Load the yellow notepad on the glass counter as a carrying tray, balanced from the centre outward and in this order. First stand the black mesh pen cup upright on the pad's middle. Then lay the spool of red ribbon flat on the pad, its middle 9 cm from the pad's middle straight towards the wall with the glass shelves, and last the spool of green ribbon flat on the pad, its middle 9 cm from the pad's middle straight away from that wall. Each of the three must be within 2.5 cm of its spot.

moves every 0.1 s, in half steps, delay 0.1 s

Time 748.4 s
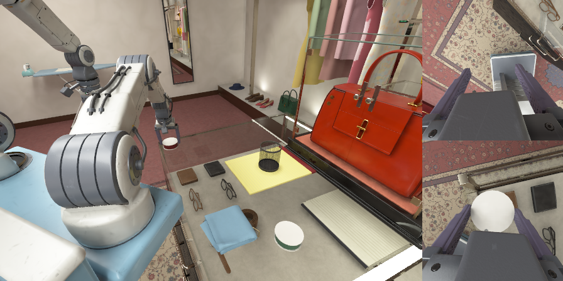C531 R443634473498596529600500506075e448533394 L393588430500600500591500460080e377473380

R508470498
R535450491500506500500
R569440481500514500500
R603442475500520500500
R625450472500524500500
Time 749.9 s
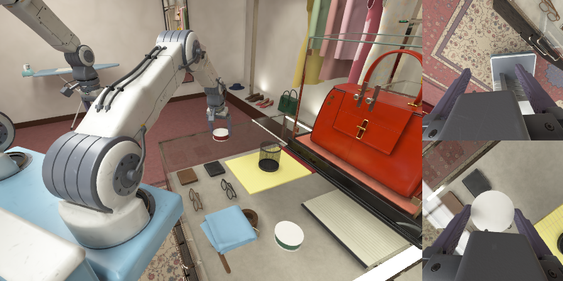C531 R512619461512596527591500459075e481521386 L393588430500600500591500460080e377473380

R648514471500528500500
R647516468500528500500
R645520462499528498500
R642522459499528498500
R640522451499528498500
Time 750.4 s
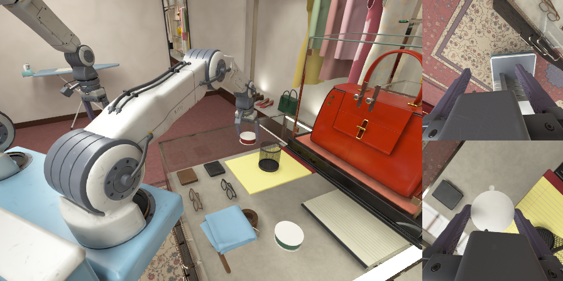C531 R542622454517596524581500442075e495533382 L393588430500600500591500460080e377473380

R635522442500528500500
R629520429502528499500
R617518416502526499500
R592516411500524500500
R567514412500520500500
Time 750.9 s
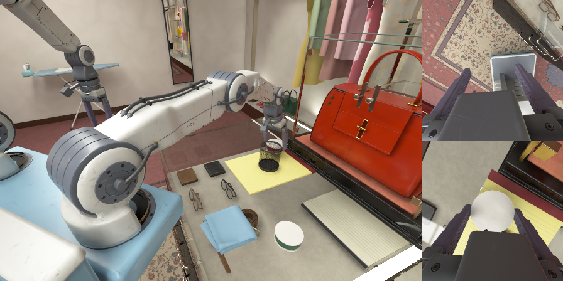C531 R567626440521596520569500427075e507542375 L393588430500600500591500460080e377473380

R544512432499516498500
R527512452
R515508474
R507506488500502500500
R503502497
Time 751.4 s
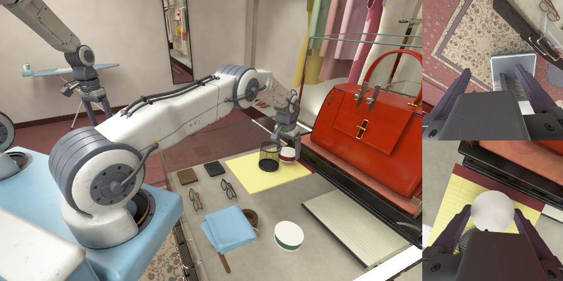C531 R573628430523596519563500423075e511538371 L393588430500600500591500460080e377473380

hold
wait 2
R500510500
R500516500
R500522500
R501524502
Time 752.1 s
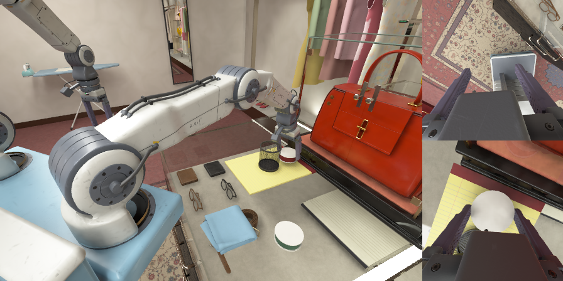C531 R573629430523596519563500422075e511539371 L393588430500600500591500460080e377473380

R501520502
R501516502
hold
hold
hold
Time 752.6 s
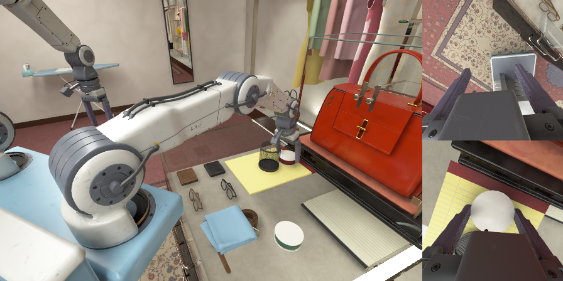C531 R573632430523596519563500423075e511542371 L393588430500600500591500460080e377473380

R500502500500500500505
hold
hold
hold
R499500498
R499488498
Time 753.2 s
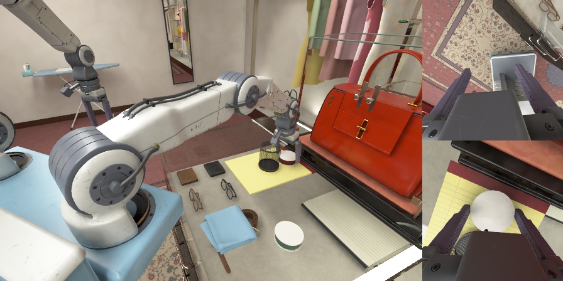C531 R573632430523596519563500423080e511542371 L393588430500600500591500460080e377473380

R497472497
R494440494
R493414485498500501500
R509402462496496501500
R527410431492494502500
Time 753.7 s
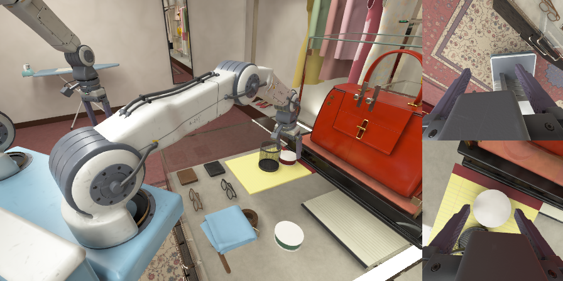C531 R572622429523596518563500423080e510530369 L393588430500600500591500460080e378473380

R534434398489492504500
R523458376487490504500
R502486363487486506500
R480506360487484506500
R462520361488480508500
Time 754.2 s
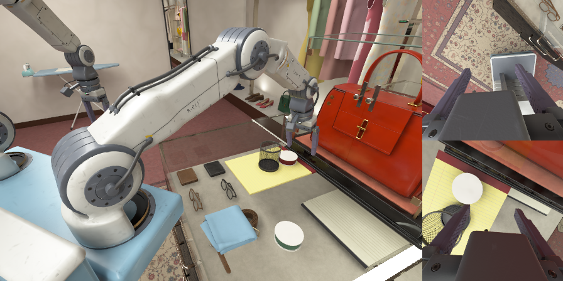C531 R576611407519597513569496428080e513514358 L393588430500600500591500460080e377473380

R448528365486478509500
R441532368486476509500
R434534372486474509500
R430534373488474510500
R426532374488476510500
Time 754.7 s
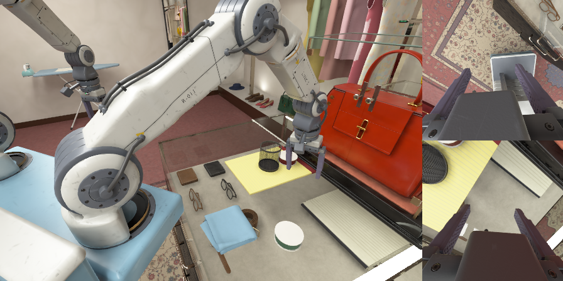C531 R565617379512599507580494440080e512503347 L393588430500600500591500460080e378473380

R426530374491478511500
R426528374491482511500
R428524374493486511500
R431520377495492510500
R440514387497496509500
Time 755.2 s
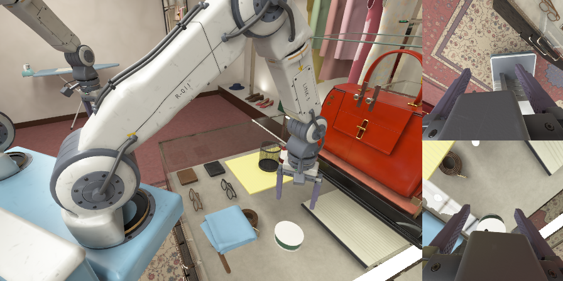C531 R552622356505600502587497452080e512498339 L393588430500600500591500460080e378473380

R451510402496500507500
R467506426497502505500
R478504450497504503500
R489502472
R496502487
